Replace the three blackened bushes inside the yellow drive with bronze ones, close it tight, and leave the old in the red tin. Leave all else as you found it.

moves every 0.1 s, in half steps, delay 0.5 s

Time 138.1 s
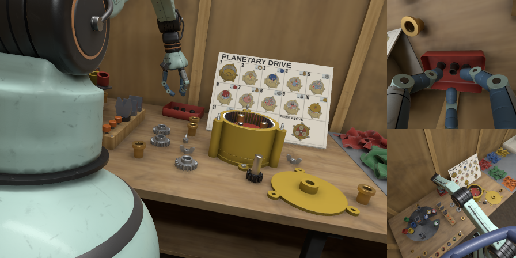C521 R493560504523597505437511577030t500477647i520511647m480512647e470472421

R393444467497502505500i501500500
R394444465499502506500
R398446467500504504500
R398446467498504504500
R397448468497502505500t500499500i501501500m499500500
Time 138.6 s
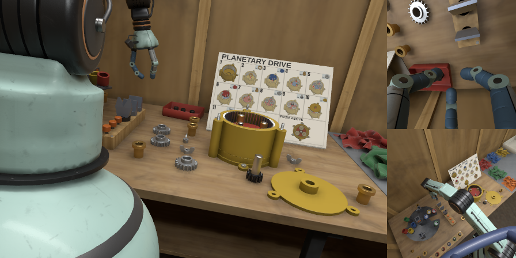C521 R465545494520598503439510578033t500476647i521512647m479512647e458455412

R393452467497502505500
R390458465499504506500t500499500m499501500
R388474464
R386490463498502504500t500499500
R384498464497502505500
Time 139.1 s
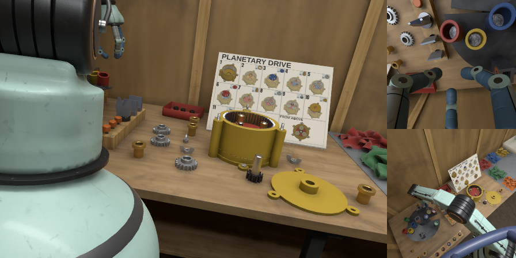C521 R436530485516599502440508580034t500475647i522512647m478512647e447444404

R382500463499504506500t500499500i501500500
R383500461499504506500
R384502462499502506500t500499500i501501500m499500500
R386512463500502504500
R391526463500504504500
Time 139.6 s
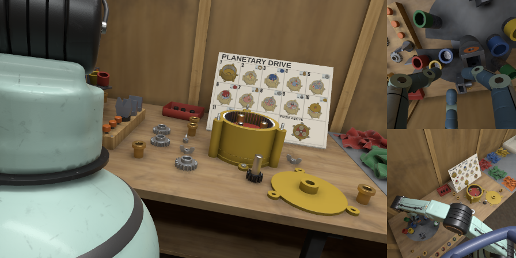C521 R406523475512599501442506581036t500474647i523513647m477513647e436442398

R408556470499504506500
R425586474499502506500t500499500i501500500m499501500
R439602479499502506500
R447606481500502504500
R448608482502504505500
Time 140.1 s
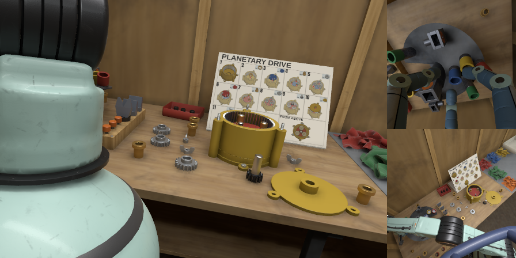C521 R374524464508600501444504583038t500473647i524514647m477513647e422447396

R448606482502504505500
R454596485500502504500
R459580488500502504500
R472556490
R485534494
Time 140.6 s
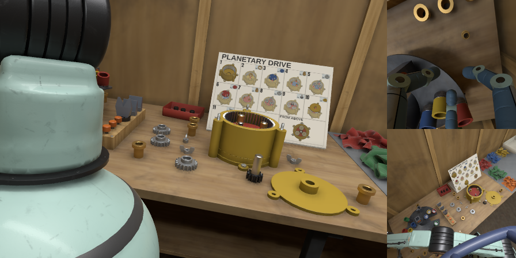C521 R355549458504600500446502584040t500472647i524514647m476514647e410458398

R495514497501500503500
R498504499
hold
hold
R498508495
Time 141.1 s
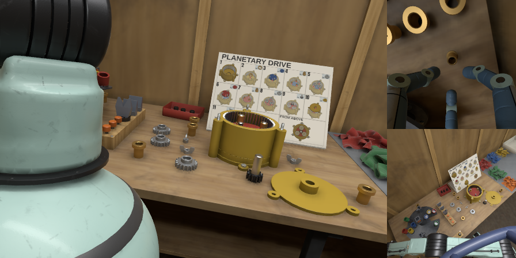C521 R344570454501600500448501586040t500472647i524514647m476514647e401472400

R497520489
R493534487
R493544487t500506500i495497500m506497500
R496542491
R499528497t500506500i495497500m506497500
Rt500506500i495497500m506496500
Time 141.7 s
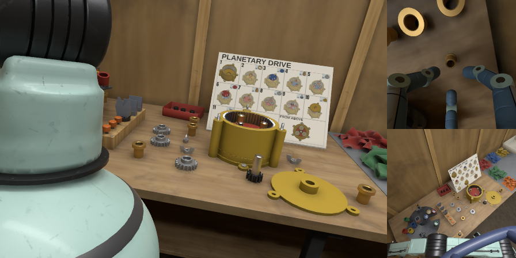C521 R344572454500600500448500586040t500472647i524514647m476514647e401473400

R500504500t500506500i495497500m506496500
R500500500t500506500i495497500m506496500
Rt500506500i495497500m506496499
Rt500506500i494497500m506496499
Rt500503499i496498498m505497498
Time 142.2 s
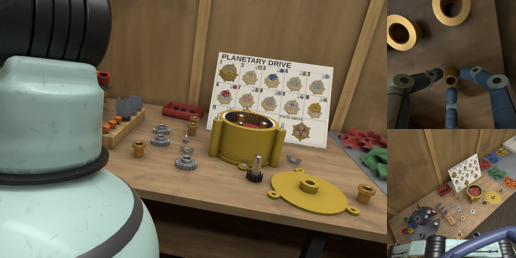C521 R342581451500600500448500586029t500477647i520511647m481512647e399478400

Rt500505497i492495495m509495495
Rt500508495i489493493m512493493
Rm511494493
Ri490495495
hold
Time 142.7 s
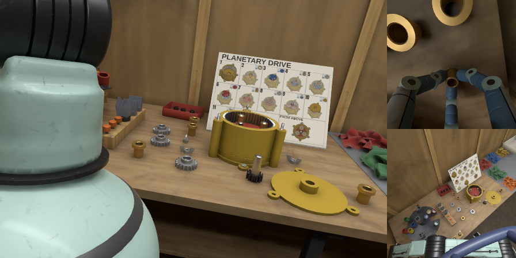C521 R343581451500600500448500586016t500484648i515509648m487508648e399478400

hold
R500486500
R503468499
R513444498
R526422498
